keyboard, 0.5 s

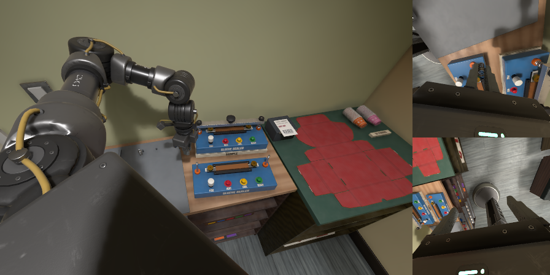R 427 228 -17, 0 100 0, 23 0 -97, 110. L -76 581 443, 0 100 1, 34 -1 94, 15. Head 40 49. Camera 1593, 0 75 66, 100 0 0

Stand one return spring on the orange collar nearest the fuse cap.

L> d32 f5 s28 q2 x6
